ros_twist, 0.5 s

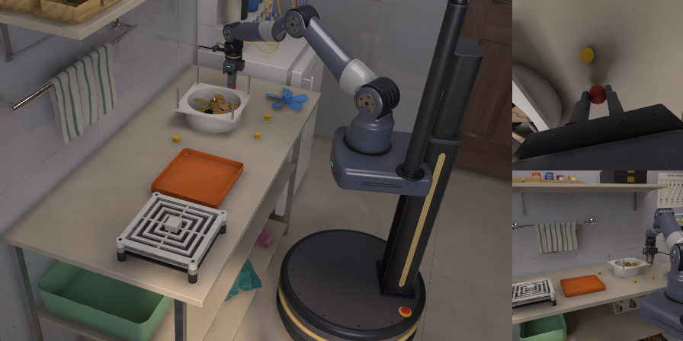R 557 -402 43, -1 2 -100, -20 -98 -1, 30. Base. Camera 402 1614 1087, 1 -81 -58, -100 -6 7

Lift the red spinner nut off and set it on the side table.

twist: {linear: {x: -0.002, y: 0.001, z: -0.060}, angular: {x: 0.00, y: 0.00, z: 0.00}}
gripper: {position: 0.000}
cmd_vel: {linear: {x: 0.000, y: 0.000}, angular: {z: 0.000}}
